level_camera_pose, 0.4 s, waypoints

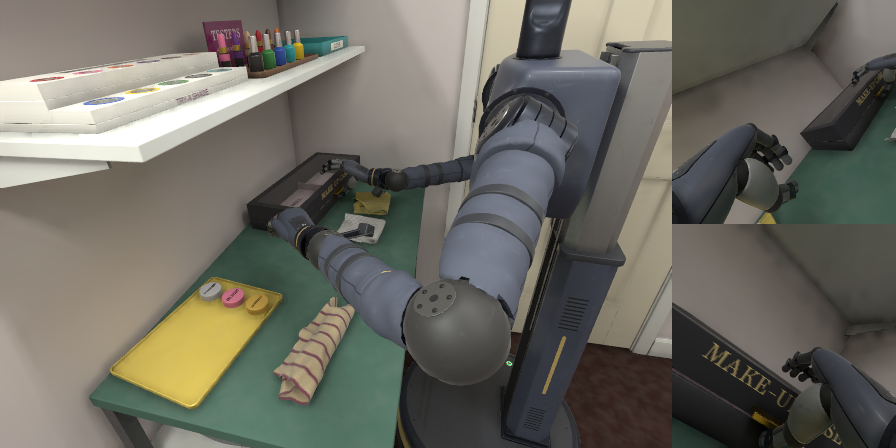R -41 487 1129, -75 58 32, -53 -82 22, 83, tips 15 -2 124, 21 95 126, 4 96 125, -13 96 122, -28 97 106. L -124 429 694, -32 77 55, 39 64 -66, 21, tips 15 -29 124, 21 -64 125, 4 -65 125, -13 -65 122, -28 -66 110. Base. Camera 1021, -3 50 87, 100 6 0
R490622532425558532447418522083t500500500i500500500m500500500r500500500l500500500 L469607423468577555539564434021t500500500i500500500m500500500r500500500l500500500 B500500500

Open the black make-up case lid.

R490619532425557532447418523082t500501500 Lm500499500r500501500
